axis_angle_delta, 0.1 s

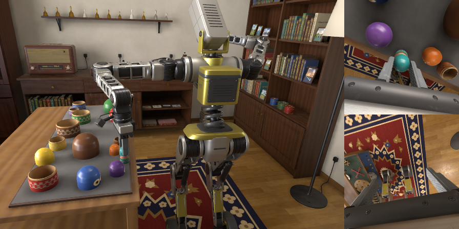R 383 -127 252, 0 0 -100, 0 -100 0, 110. L -260 438 66, 0 0 -100, 97 25 0, 35. Camera -1054 415 519, 91 -19 -36, -19 -98 3

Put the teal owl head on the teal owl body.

right position: 0.0 0.0 0.0
left position: 0.0 0.0 -1.1; rotation: 0.19 0.98 0.09 0.1; gripper: 2.9
